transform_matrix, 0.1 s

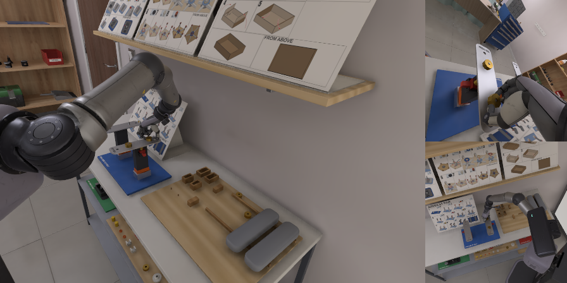R 556 -138 172, 0 0 -100, 0 100 0, 12, tips 14 22 91, 14 56 92, 5 36 62, -8 34 56. Base. Camera -292 -486 655, 88 9 -47, 13 -99 5
matrix: -1.000 -0.003 0.001 0.556 -0.003 1.000 0.001 -0.138 -0.001 0.001 -1.000 0.172; gripper: 0.012; thumb: 0.014 0.022 0.091; index: 0.014 0.056 0.092; middle: 0.005 0.036 0.062; ring: -0.008 0.034 0.056
base: 0.000 0.000 0.000

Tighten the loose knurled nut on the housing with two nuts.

matrix: -0.982 0.188 0.000 0.557 0.188 0.982 0.002 -0.138 0.000 0.002 -1.000 0.172; gripper: 0.010; thumb: 0.014 0.023 0.089; index: 0.015 0.052 0.090; middle: 0.005 0.036 0.061; ring: -0.008 0.034 0.054
